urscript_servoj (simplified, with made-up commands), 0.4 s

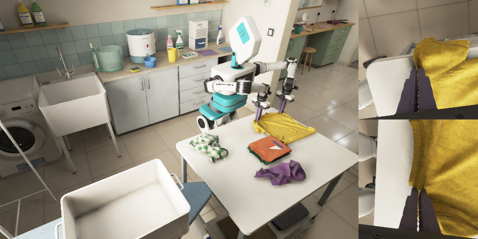R joints 111 6 -108 113 -76 68 19, 307 27 24, 1 0 -100, 99 -13 0, 4. L joints 104 64 -107 128 -87 83 -35, 356 255 24, 0 0 -100, 99 -13 0, 3. Torso joints 260. Base. Camera 1045 -1205 952, -68 46 -57, 58 82 -3
right: servoj([1.9295, 0.0978, -1.8772, 1.9722, -1.3337, 1.1943, 0.3327])
right: rq_move(247)
left: servoj([1.8198, 1.1169, -1.8624, 2.2268, -1.5255, 1.4464, -0.6061])
left: rq_move(249)
set_torso([0.260])
set_base([0.000, 0.000, 0.0000])

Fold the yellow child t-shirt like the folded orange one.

right: servoj([1.9607, 0.0663, -1.8711, 2.0418, -1.3269, 1.1638, 0.4237])
right: rq_move(243)
left: servoj([1.8241, 1.1730, -1.8581, 2.3252, -1.5322, 1.4624, -0.5614])
left: rq_move(255)
set_torso([0.259])
set_base([0.000, 0.000, 0.0004])
